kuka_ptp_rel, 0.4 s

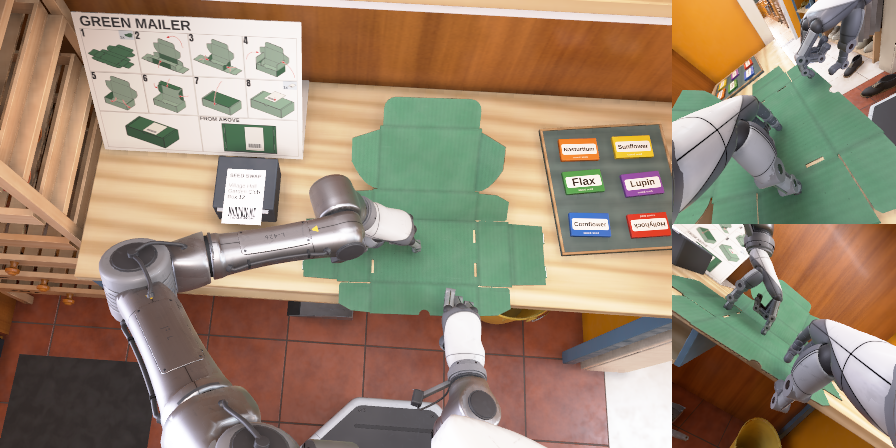R joints -18 15 -55 112 -64 -53 70, 389 -45 16, 48 1 -88, 88 4 48, 18, tips 16 26 122, 17 75 123, 7 47 80, -11 43 71. L joints 46 46 -72 110 71 -45 -19, 508 69 17, -4 -1 -100, -8 100 0, 59, tips 10 1 134, 14 -102 136, 7 -47 79, -11 -44 70. Torso joints 817. Base. Camera 128 144 1246, 33 3 -94, 7 -100 -1

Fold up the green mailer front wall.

R: PTP_REL {A1 1.70, A2 -0.52, A3 1.67, A4 -4.36, A5 -1.74, A6 2.61, A7 4.12}
R: GRIP(18.7)
L: GRIP(60.3)
